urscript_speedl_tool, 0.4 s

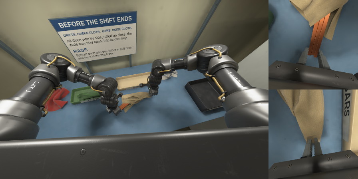R 134 654 371, 0 100 0, -24 -1 97, 8. L -136 649 220, 0 100 0, 69 0 -72, 32. Base. Head -3 57. Camera 670, 0 84 54, 100 0 0

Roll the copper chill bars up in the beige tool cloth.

speedl(in_tool([0.000, 0.000, 0.000, 0.00, 0.00, 0.00]), a=5) # right
rq_move(234) # right
speedl(in_tool([-0.069, -0.002, 0.001, 0.00, 0.00, 0.04]), a=5) # left
rq_move(213) # left
set_base([0.000, 0.000, 0.000])
set_head([0.00, 0.00])
